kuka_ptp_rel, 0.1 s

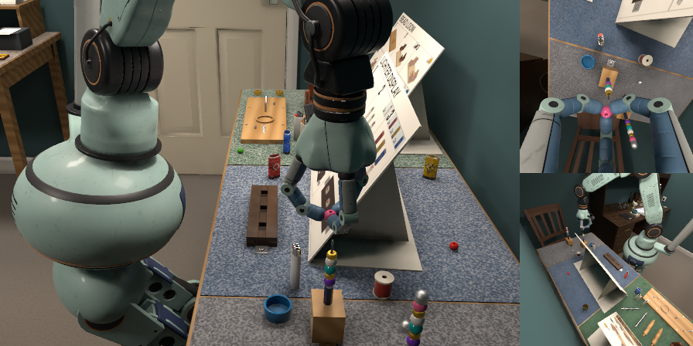R joints 70 24 97 11 56 -39, 164 -474 187, 0 0 -100, 80 -60 0, 12, tips 0 -14 132, 12 7 132, -12 7 131. Torso joints 248. Base. Camera -106 -951 548, 30 83 -47, 94 -34 0

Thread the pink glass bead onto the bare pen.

PTP_REL {A1 -0.15, A2 0.31, A3 0.04, A4 0.04, A5 -0.38, A6 0.07}
GRIP(0.0)
